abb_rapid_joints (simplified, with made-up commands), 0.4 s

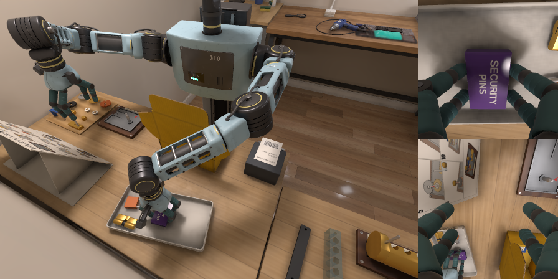R joints 108 72 -81 109 -76 112 40, 410 -332 256, 1 0 -100, -100 0 -1, 80, tips 19 -48 131, 19 48 131, -19 48 131, -19 -48 131. L joints 92 1 -110 52 -77 76 -35, 559 3 25, 0 0 -100, 9 -100 0, 45, tips 19 30 131, 19 -31 131, -19 -31 131, -19 30 131. Torso joints 678. Base. Camera 738 248 647, -62 -25 -74, -35 94 -3
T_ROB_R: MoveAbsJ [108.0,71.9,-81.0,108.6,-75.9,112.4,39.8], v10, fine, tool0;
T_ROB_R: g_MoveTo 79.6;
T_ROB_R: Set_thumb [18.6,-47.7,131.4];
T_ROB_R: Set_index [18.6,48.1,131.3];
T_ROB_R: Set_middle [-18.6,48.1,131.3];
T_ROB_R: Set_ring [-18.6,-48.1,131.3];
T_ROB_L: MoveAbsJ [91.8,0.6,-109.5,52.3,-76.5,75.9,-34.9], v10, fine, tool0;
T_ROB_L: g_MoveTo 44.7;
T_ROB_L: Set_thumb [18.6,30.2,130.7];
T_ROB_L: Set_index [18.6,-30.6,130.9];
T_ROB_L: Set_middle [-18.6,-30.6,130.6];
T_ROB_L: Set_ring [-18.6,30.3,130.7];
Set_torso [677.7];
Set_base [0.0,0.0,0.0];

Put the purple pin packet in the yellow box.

T_ROB_R: MoveAbsJ [108.0,71.9,-81.0,108.7,-75.9,112.4,39.9], v10, fine, tool0;
T_ROB_R: g_MoveTo 79.4;
T_ROB_R: Set_thumb [18.6,-47.9,131.4];
T_ROB_R: Set_index [18.6,47.7,130.9];
T_ROB_R: Set_middle [-18.6,47.7,130.9];
T_ROB_R: Set_ring [-18.6,-47.7,130.9];
T_ROB_L: MoveAbsJ [101.4,9.0,-106.4,65.8,-73.9,81.4,-24.1], v200, fine, tool0;
T_ROB_L: g_MoveTo 29.7;
T_ROB_L: Set_thumb [18.6,23.0,129.7];
T_ROB_L: Set_index [18.6,-18.3,128.7];
T_ROB_L: Set_middle [-18.6,-19.3,128.7];
T_ROB_L: Set_ring [-18.6,18.9,128.0];
Set_base [-0.1,0.0,0.0];
